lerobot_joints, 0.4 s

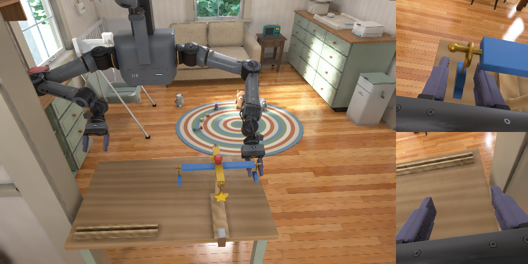R joints 73 61 -88 133 -49 -65 -45, 505 -219 208, 82 -1 -57, 0 -100 1, 82. L joints 64 71 -83 86 -14 -15 -89, 670 491 164, 84 -1 -55, -1 -100 0, 38. Torso joints 389. Base. Camera 1426 234 937, -81 2 -58, 5 100 -3
{"right_j1.pos": 72.5, "right_j2.pos": 60.9, "right_j3.pos": -88.2, "right_j4.pos": 133.4, "right_j5.pos": -49.4, "right_j6.pos": -65.1, "right_j7.pos": -44.7, "right_grip.pos": 87, "left_j1.pos": 64.0, "left_j2.pos": 70.9, "left_j3.pos": -83.4, "left_j4.pos": 86.1, "left_j5.pos": -13.9, "left_j6.pos": -14.8, "left_j7.pos": -88.7, "left_grip.pos": 41, "t1.pos": 388.7, "forward.pos": 0.0, "left.pos": 0.0, "turn_left.pos": 0.0}

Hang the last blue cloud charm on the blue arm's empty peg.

{"right_j1.pos": 72.5, "right_j2.pos": 60.9, "right_j3.pos": -88.2, "right_j4.pos": 133.4, "right_j5.pos": -49.4, "right_j6.pos": -65.1, "right_j7.pos": -44.7, "right_grip.pos": 87, "left_j1.pos": 64.2, "left_j2.pos": 80.8, "left_j3.pos": -81.8, "left_j4.pos": 99.1, "left_j5.pos": -16.2, "left_j6.pos": -17.5, "left_j7.pos": -86.4, "left_grip.pos": 41, "t1.pos": 388.7, "forward.pos": 0.0, "left.pos": -0.1, "turn_left.pos": 0.0}
